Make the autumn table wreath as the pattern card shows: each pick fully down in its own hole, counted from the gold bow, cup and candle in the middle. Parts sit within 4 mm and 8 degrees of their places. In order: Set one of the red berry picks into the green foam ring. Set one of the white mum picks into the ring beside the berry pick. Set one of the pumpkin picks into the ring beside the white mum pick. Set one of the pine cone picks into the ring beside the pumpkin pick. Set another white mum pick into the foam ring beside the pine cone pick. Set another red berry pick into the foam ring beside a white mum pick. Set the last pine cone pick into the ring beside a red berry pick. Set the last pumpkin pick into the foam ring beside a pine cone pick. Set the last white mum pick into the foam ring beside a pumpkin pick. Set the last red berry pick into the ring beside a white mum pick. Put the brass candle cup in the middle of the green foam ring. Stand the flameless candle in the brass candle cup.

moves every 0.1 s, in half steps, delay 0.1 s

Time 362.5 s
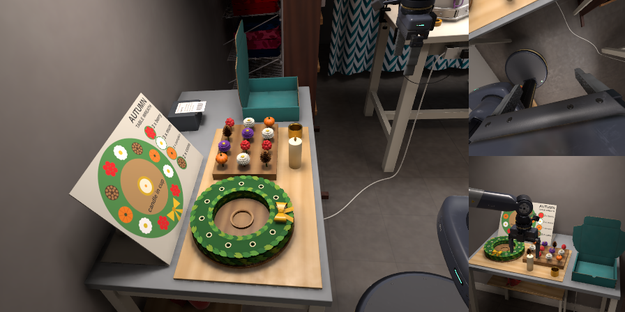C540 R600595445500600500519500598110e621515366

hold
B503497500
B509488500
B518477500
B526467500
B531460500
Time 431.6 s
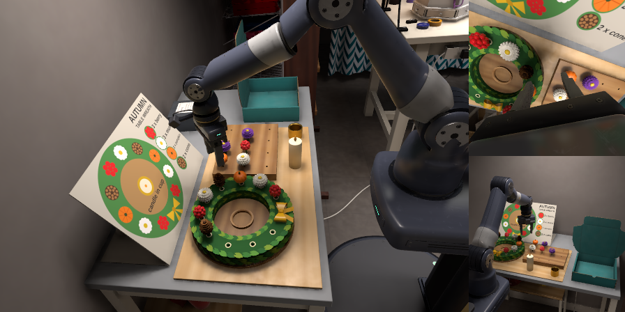C540 R470640426500600500455500589058e541539408

R508512561
R506516542
R503518523
R502514509
hold
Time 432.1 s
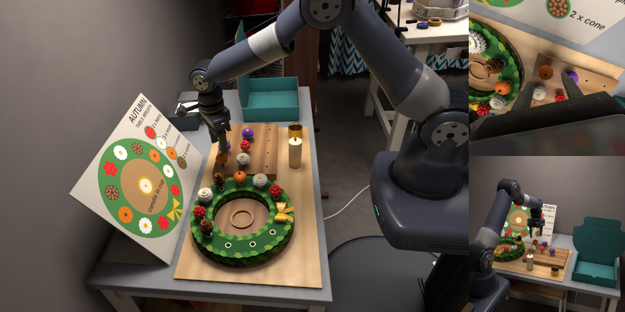C540 R471644438500600500455500589058e539542414

R502500499
hold
hold
hold
R502512499
R503526497
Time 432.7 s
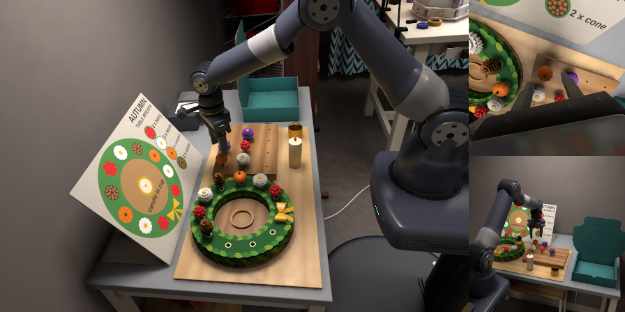C540 R471644438500600500455500589058e539543414

R503540497
R502544499
R503542500
R503534500500500500492
R503522500
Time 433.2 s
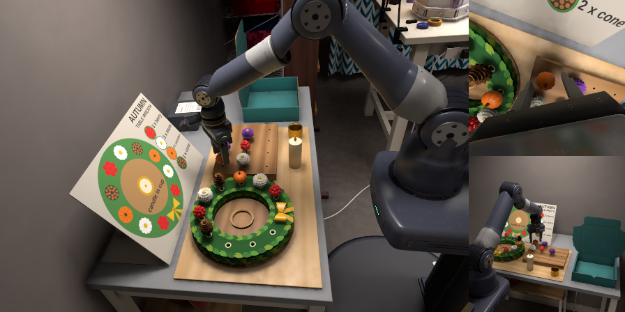C540 R471655437500600500455500589056e535547415

R500510500
hold
R503500500
R503500500500500500477
hold
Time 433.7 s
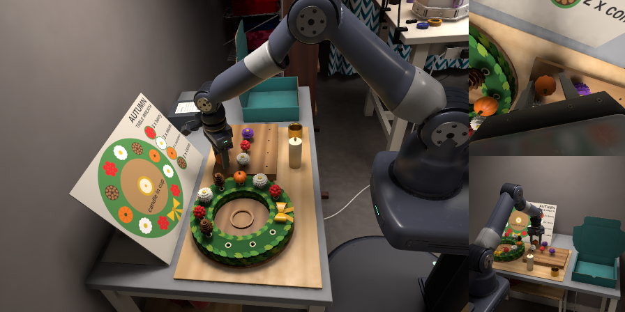C540 R471658437500600500455500589046e534548415

hold
hold
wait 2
R503482500
R502464499
R500438497
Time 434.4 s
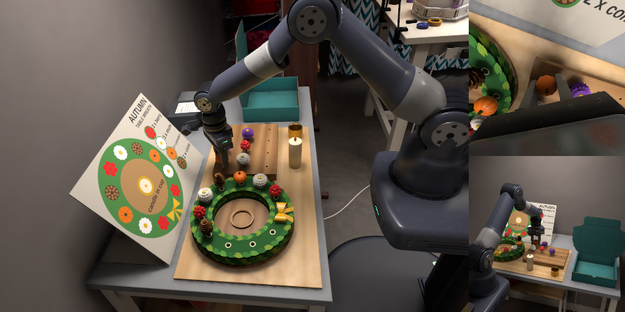C540 R471656437500600500455500589036e536547415

R498422491500502500500
R492418468500504500500
R486430439500504500500
R483452416500504500500
R484470405500504500500
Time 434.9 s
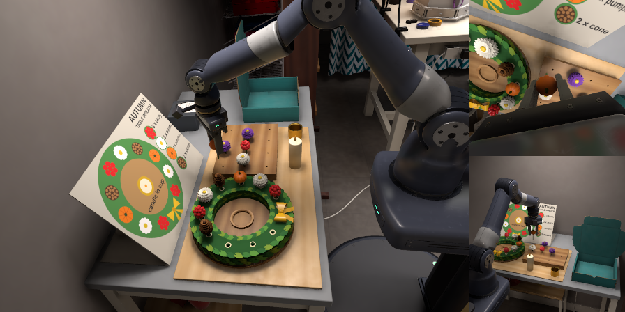C540 R469637428500600500457500590036e541539407

R488484396500504500500
R493492397498504501500
R499496398498504501500
R506498397500504500500
R512500397500504500500
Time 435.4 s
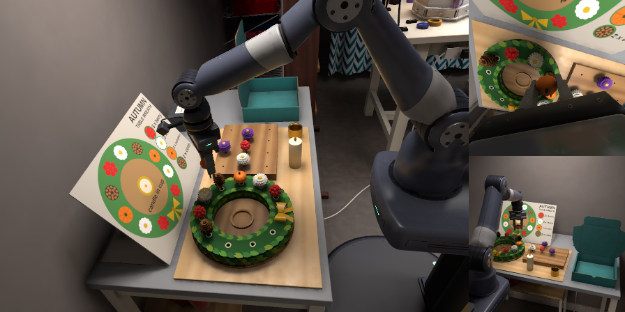C540 R466634400500600501461499592036e541537394

R517498398498504501500
R524500400498504501500
R528502402499504498500
R530506411499504498500
R532512419498504501500
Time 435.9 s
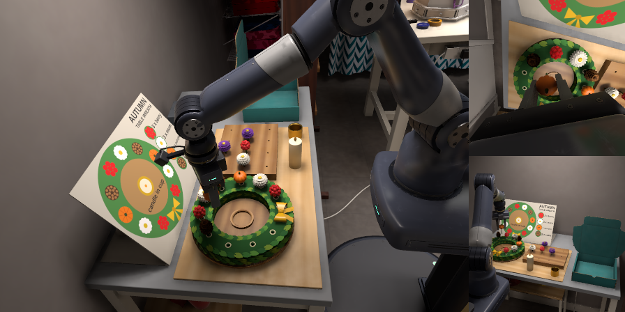C540 R472635372500600501464500593036e544535382

R527520442498504501500
R518528462
R510526481
R505520496
R503510503
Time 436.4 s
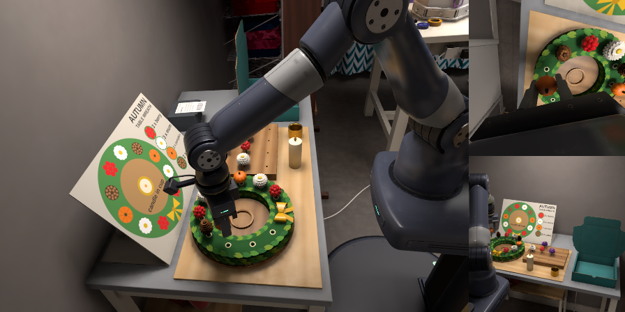C540 R476641360500600500466500594036e544536377

hold
hold
R503506500
R504516502
R503524503
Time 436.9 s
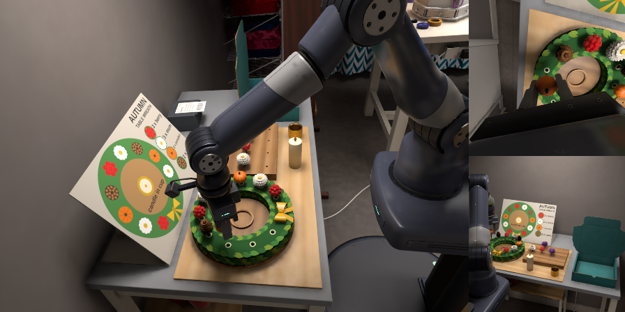C540 R476643360500600500466500594036e543537377

R503528503
R504530502
R504530502
R501528502
R501526502
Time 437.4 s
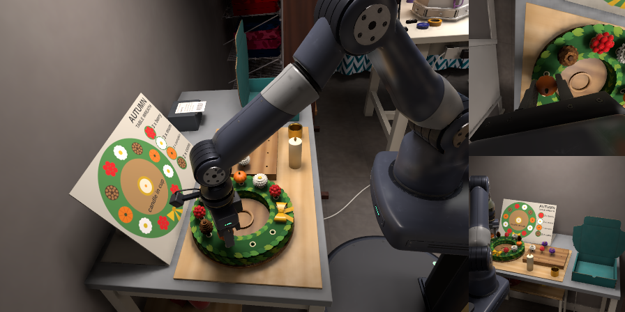C540 R477652360500600500466500594036e540540376

R501518502
R501510502
hold
R504500502
hold
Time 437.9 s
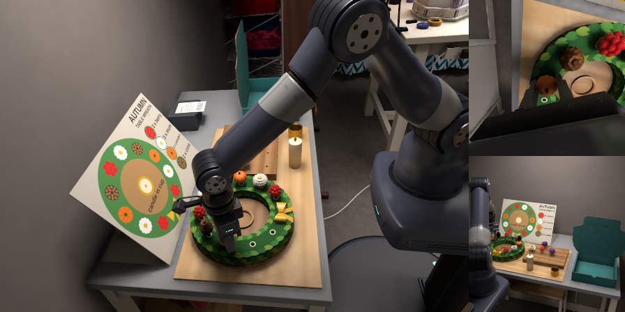C540 R476655360500600500466500594036e538542376

hold
R501500502500500500511
hold
hold
hold
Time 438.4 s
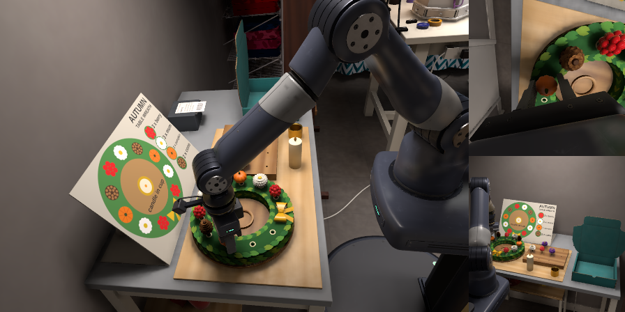C540 R477656361500600500466500594047e538542376

R503494500
R503482500
R503466503
R502444509
R503428523500498500513
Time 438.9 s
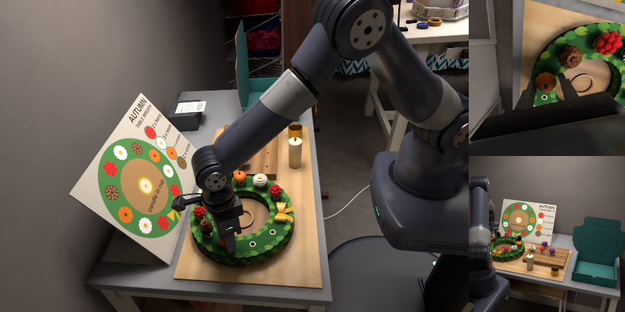C540 R477651361500600500466500594047e541538377

R509440555500496500500
R514464587500496500500
R518482601500496500500
R519490606500496500500
R518494604500494500500
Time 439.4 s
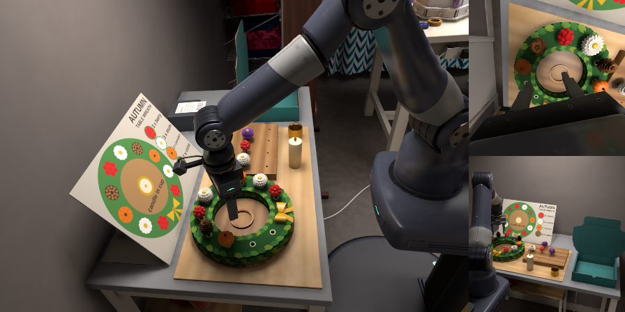C540 R480639380499600500463500593060e548531388

R518498604
R518498604502496499500
R518498604502494499500
R519500606
R518502601500496500500
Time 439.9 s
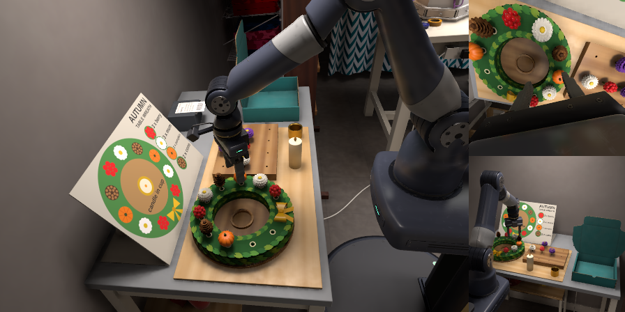C540 R484639408500600500458500591060e551530400

R516504595500494500500
R515506588
R513510572503496500500
R511512555
R508514532
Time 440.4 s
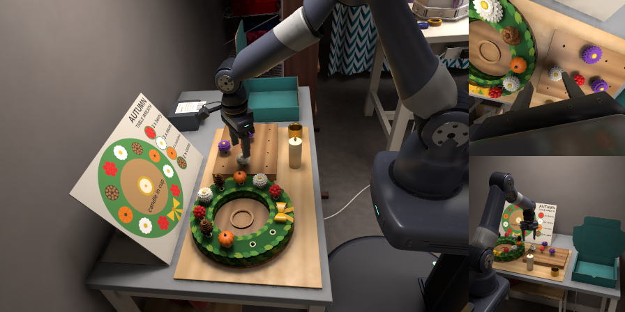C540 R488641432500600500455500589060e551531410

R503514513500500500500
R500510503
hold
hold
R503498500
